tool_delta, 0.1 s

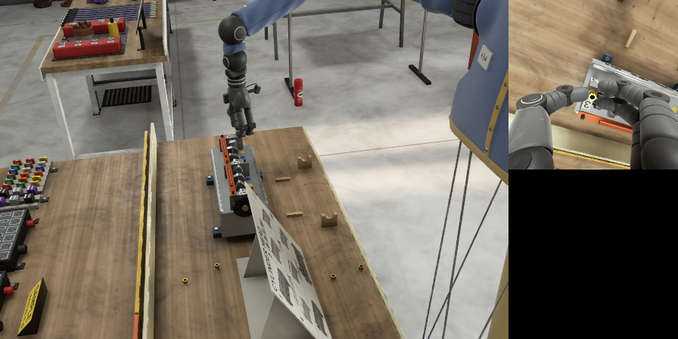R -96 907 1718, 0 100 1, 42 0 -91, 12, tips 0 -18 159, 15 16 160, -15 17 160. Base. Camera 1081, -3 52 85, 100 5 0

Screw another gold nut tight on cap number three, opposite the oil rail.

R500497500500500453499t500499500i500500500m500500500 B500500500
